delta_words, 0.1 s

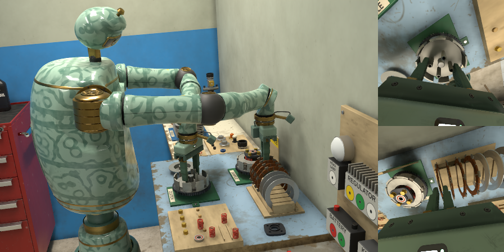R 222 555 1311, 0 100 0, 12 0 -99, 11. L -38 599 1308, 0 100 0, -57 0 -82, 58. Base. Camera 1519, -2 31 95, 100 7 0

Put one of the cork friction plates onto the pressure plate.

R left 1 near 1 tipaway 0 close 9 L down 3 close 8 B500500500
